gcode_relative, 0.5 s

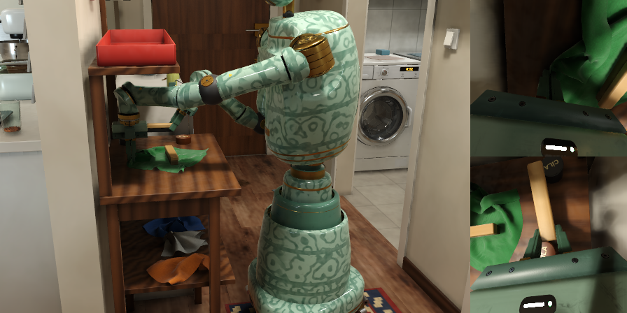R 476 -213 841, 58 11 -81, 17 -99 -1, 27. L 626 24 802, 1 0 -100, -100 0 -1, 2. Base. Camera 572 1622 1324, -17 -93 -31, -98 18 0

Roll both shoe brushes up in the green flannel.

T1 G91 G1 X3.2 Y-18.8 Z-29.0 A0.1 B0.2 C-8.4 S17.6
T2 G91 G1 X-0.6 Y0.5 Z-2.4 A-0.4 B0.6 C0.0 S0.0
